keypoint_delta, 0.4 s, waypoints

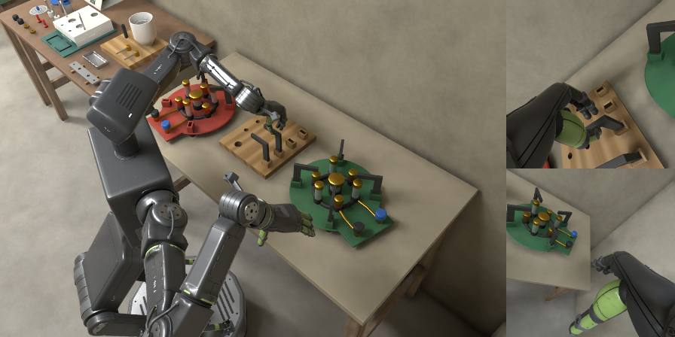R 20 928 584, 0 100 1, 92 -1 40, 96, tips 15 -12 123, 21 106 124, 4 106 125, -13 107 122, -28 104 102. L 18 1109 1136, 1 100 0, -73 0 -68, 19, tips 15 -30 124, 24 -64 125, 6 -64 125, -10 -40 66, -21 -39 60. Base. Camera 2082, -4 76 65, 100 6 0

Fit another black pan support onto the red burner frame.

R500500500500500500500500500 L500518500513501511488501488t500491500i500510500m500509500r500500500l500500500 B500500500
